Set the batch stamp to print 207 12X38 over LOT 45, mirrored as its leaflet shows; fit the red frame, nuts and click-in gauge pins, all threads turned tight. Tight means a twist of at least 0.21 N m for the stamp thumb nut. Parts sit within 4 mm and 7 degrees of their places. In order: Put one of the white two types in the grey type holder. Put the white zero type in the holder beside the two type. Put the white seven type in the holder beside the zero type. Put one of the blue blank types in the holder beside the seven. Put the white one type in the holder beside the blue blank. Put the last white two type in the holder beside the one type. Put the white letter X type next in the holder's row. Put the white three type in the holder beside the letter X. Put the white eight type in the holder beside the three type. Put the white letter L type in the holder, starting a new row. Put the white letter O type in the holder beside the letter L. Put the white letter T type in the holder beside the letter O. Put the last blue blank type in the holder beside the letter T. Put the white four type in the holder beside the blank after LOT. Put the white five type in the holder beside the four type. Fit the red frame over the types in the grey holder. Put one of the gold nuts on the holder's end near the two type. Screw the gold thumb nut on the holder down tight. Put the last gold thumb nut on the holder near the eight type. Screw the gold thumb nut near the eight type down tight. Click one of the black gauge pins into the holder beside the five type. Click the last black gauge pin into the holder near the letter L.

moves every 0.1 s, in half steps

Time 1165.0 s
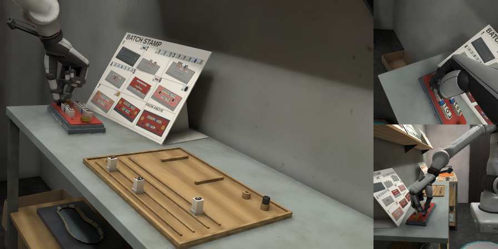C516 R408586578497600494543507590000t521560675i534571677m509571676r486557589l470556581e356474468

R498526496t503522492m499491496r500500496l500501497
R500524497t503523491m499490495r500501496l500501497
R498526496t503525490i497490496r499501496l500501497
Rt503526489i497488495m499490494l500501497
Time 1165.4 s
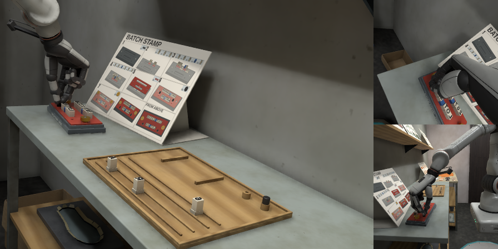C516 R408587578497600493543507590000t521559676i533570677m509570676r486558585l470558577e357474469

Rt504527489r499501497l500501497
hold
R497520494t504527488i496490495r500501499
R497498494t503518492i498497497m499496496r500500502l501499502
R502472491t501500498i500507500m500508500l500499502
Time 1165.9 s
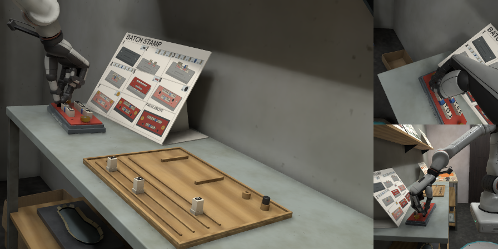C516 R408587577497600493543508590000t521561675i534572677m509572677r486559582l469559575e357474468

R527450473500508500500t500486502i501514502m500514501r500499508l500499506
R554444449501516499500t500484502i500512501m500514502l500499504
R580462424500524500500i500509500l500499503
R594484410500528500500r500500503l500500502
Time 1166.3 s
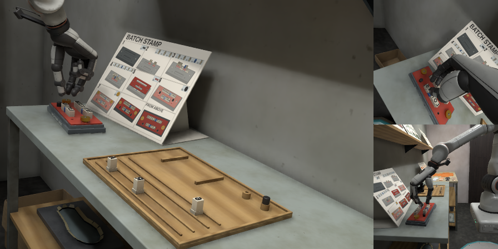C516 R419577568496600494552507585018t522547676i534585678m509587678r486557590l469557580e352474462

R603494404497530500500r500500503l501500502
R603496404497532500500r500500503l501500502
R605494401497532497500l501500502
R603496401497530497500l500499502
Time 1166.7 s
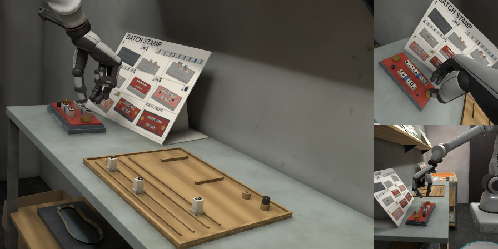C516 R440576547493600496570508571020t522545676i534587678m509587678r486557593l469557583e349474462

R603496401497530497500
R603496401497532497500l501499501
R603496401496532496500
R600498401494532497500
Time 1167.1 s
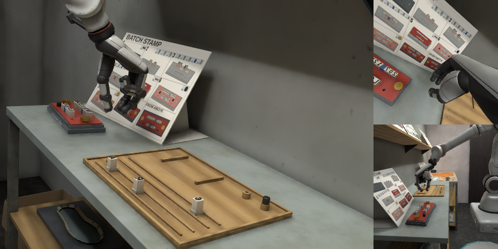C516 R462575527492600497585508552021t522545676i534587678m509587678r486557594l470556584e352474467

R601498403496532499500
R601500403497530497500
R603502401496530496500
R601502403496532496500
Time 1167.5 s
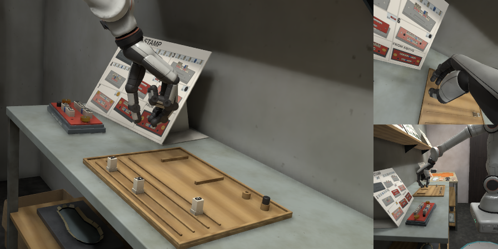C516 R481575509491600498593509534021t522545676i534587678m509587678r486557594l470556584e364474471

R603500401497532497500
R603502401497532497500
R601504403497532497500
R601504403496532496500
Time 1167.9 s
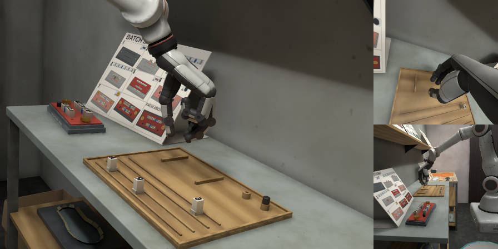C516 R506576486490600500599510508021t522545676i534587678m509587678r486557594l470556584e381477471

R601504400496532496500
R598504403498530496500
R601504403498532496500
R601504403497532497500
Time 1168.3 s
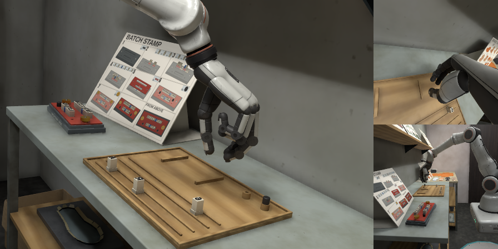C516 R528577465491600502598510485021t522545676i534587678m509587678r486557594l470556584e400485467

R598508406497530497500
R586514416496528496500
R558528442496520496500
R527536473
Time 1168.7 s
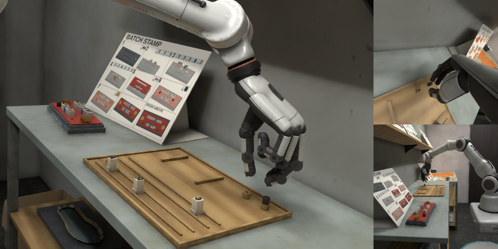C516 R545580448491600503594510467021t522545676i534587678m509588678r486557594l470556584e417497463

R507524493498502496500
R500508500
hold
hold
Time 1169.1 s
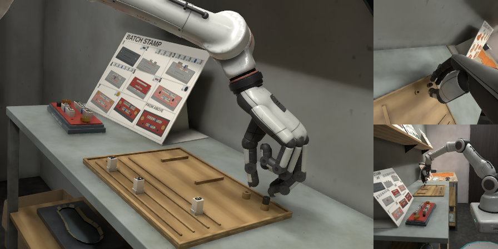C516 R547585447492600503593509466021t522545676i534587678m509588678r486557594l470556584e418498462

hold
hold
R497496500
R494496500
hold
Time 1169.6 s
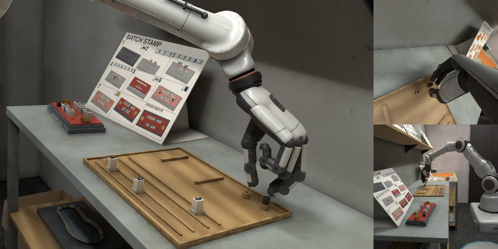C516 R546585447492600503594508466021t522545676i534587678m509588678r486557594l470556584e417498462

hold
hold
R504508498
R510520498
R507528498501502499500
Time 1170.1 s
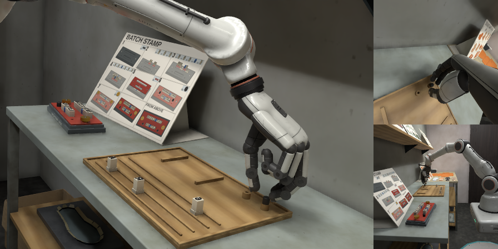C516 R548587446492600503593508466021t522545676i534587678m509587678r486557594l470556584e419499462

R501526501
R497516500
R497504500499500499500
hold
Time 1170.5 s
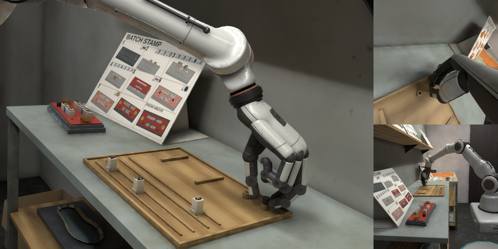C516 R548591446493600503593508465021t522545676i534587678m509587678r486557594l470556584e420500462

hold
Rt500502500i500499500m500497500
Rt500504500i500496500m500495500
R497496500m500495500
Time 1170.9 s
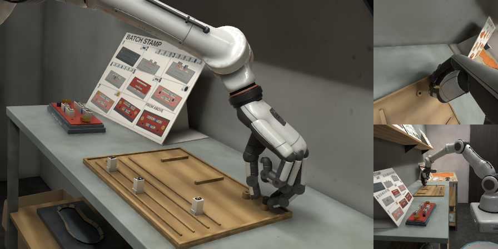C516 R548591446493600503593508465015t522548676i534584678m509584678r486557594l470556584e420500462

Rt499503501i500496501m500495500
Rt499503501i500496501m500495500
Rt500504500i499495500m500495500
Rt500506499i499493499m500500499
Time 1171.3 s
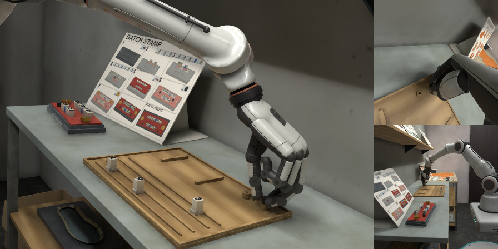C516 R548591446493600503593507465007t521551677i534580679m509580679r486557594l470556584e420500462

Rt500504499i500498499
Rt500505499i499497499m500496499
Rt501506498i499497499m500494499r500500496l500500497
Rt502506498i499496498l501500496
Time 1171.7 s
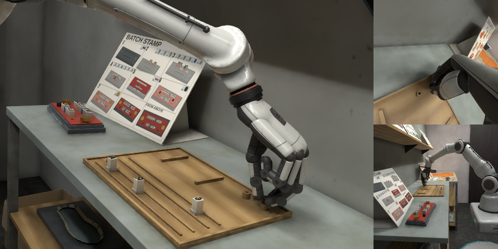C516 R548591446493600503593507465005t521553677i534579679m509580679r486557591l470556582e420500462

Rt502507498i499495498m500494497r500500496
Rt502508498i499495498r500500496l501501496
Rt501509497i499494498m499494497r500500496
Rr500501496l500501497
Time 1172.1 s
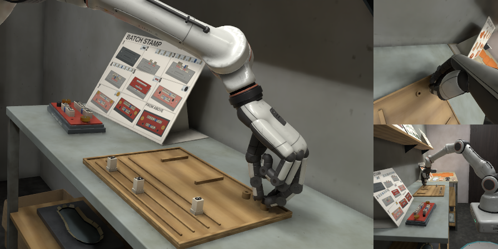C516 R548591446493600503593507465003t521554676i534579678m509578678r486557586l470557578e420500462

R496492502t501507498m499495498r500501496l500501497
R496470502t502505499i498495499m500497499r500501496l500501497
R493444505r500501496l500501497
R471428523t502507498r499501497
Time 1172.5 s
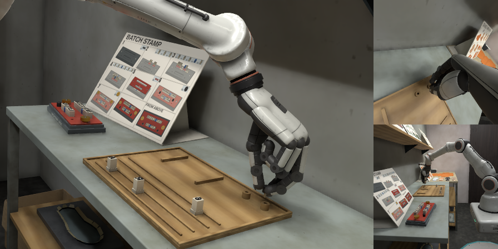C516 R547583447493600503593507465004t521553677i534579679m509578678r486558582l469558574e418498463

R443432545t501507498r499502498l500501498
R416454567
R398478580t501508498i499494498r500502499
R393494586t501509497m500496498
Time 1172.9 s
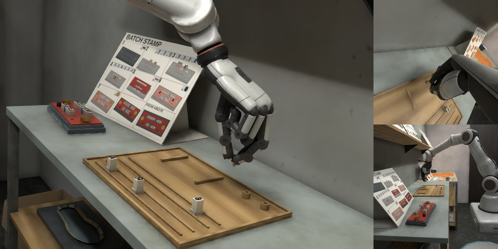C516 R529575462494600502593506465003t521554676i534579679m509578678r486560580l469559572e402486468

R391496588
R390496586
R391496585i498493497
R390496589
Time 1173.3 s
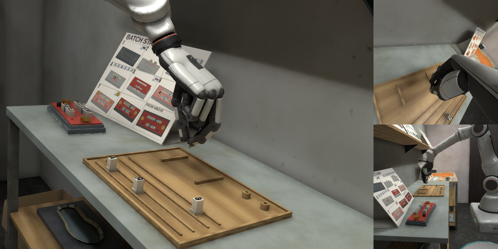C516 R509575478495600502593505465003t521554676i534579678m509577678r486561580l469559572e381477472

R391498588
R394500585
R391502588
R393502586
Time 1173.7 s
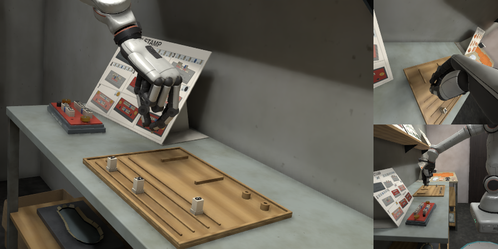C516 R483574499495600502593505464003t521554676i534579678m509577678r486561580l469559572e364474471

R391502588
R393504586
R393506586503498506500
R391508588
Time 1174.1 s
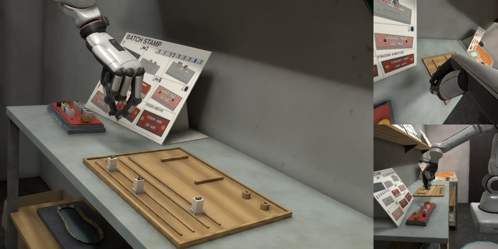C516 R460575518495600502593505465003t521554676i534579678m509577678r486561580l469559572e352474466

R394506585
R393506586
R395508586
R399514582
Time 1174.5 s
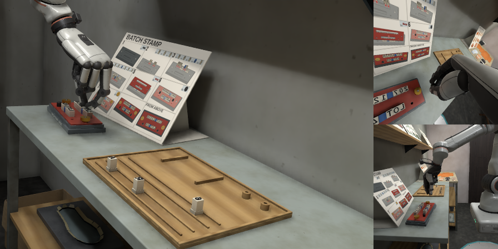C516 R437576536496600502593505465003t521554676i534579678m509577678r486561580l469559572e352474462

R405520576
R439534550
R473542524502500507500
R492530506
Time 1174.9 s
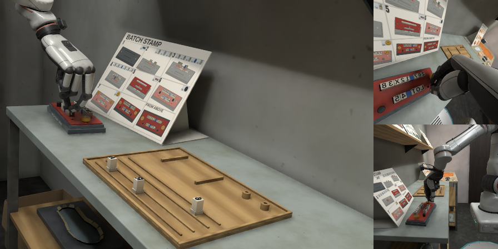C516 R426583546494600502593506465003t521554676i534579678m509577678r486561580l469559572e356474466

hold
hold
Rt502506499i499495499m500498500
hold
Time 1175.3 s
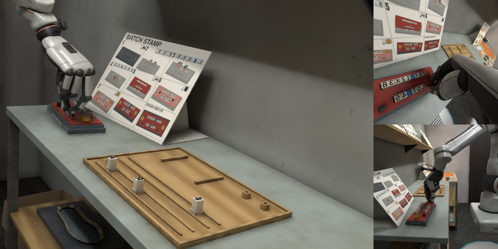C516 R426584546493600502593507465004t521553676i534579679m509578678r486561580l469559572e356474467

Ri499495498m500498499
R501500499
R501502499
hold
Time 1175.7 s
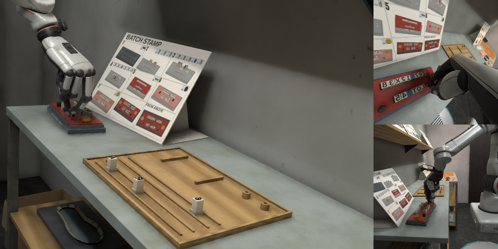C516 R426584546493600502593508465004t521553677i534579678m509578678r486561580l469559572e356474467

hold
hold
R501502501
R504506504500498500500
R503510503
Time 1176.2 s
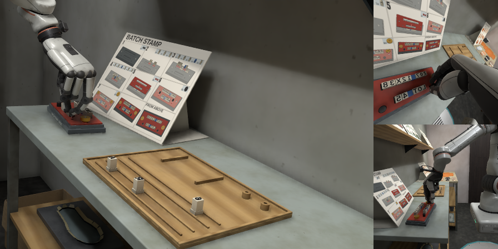C516 R426585546493600502594508466004t521553677i534579678m509578678r486561580l469559572e356474468

R500508500
R499506499
R501506499
R503504497
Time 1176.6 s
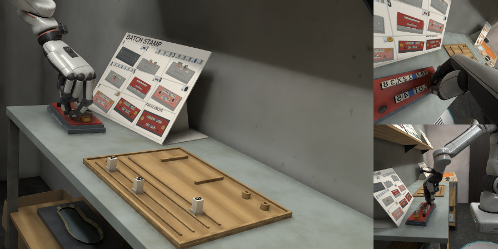C516 R426587546493600502594508466004t521553677i534579678m509578678r486561580l469559572e357474468

R504502498
Rt501508497
R501502501t501509497i499494498
R500502503t501509497m500497499
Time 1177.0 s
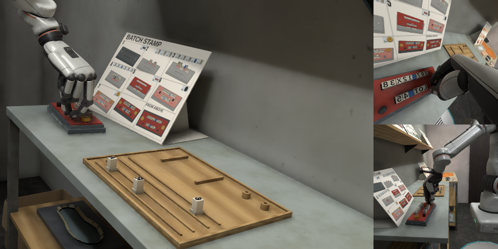C516 R426587547493600502594508466003t521554676i534579678m509578678r486561580l469559572e357474469

R497502503
R496502499i498494498
R496502496
R497502494
